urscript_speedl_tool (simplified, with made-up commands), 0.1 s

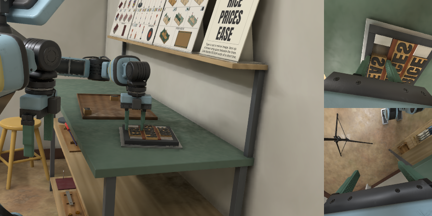R -267 292 828, 0 100 0, 5 0 100, 110. L -73 371 1313, 0 100 0, 99 0 15, 45. Base. Camera 410, 2 22 98, 100 -8 0

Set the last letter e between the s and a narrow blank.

right: speedl(in_tool([0.000, 0.000, 0.000, 0.00, 0.00, 0.00]), a=5)
right: rq_move(0)
left: speedl(in_tool([0.000, 0.000, 0.000, 0.00, 0.00, 0.00]), a=5)
left: rq_move(126)
set_base([0.000, 0.000, 0.00])
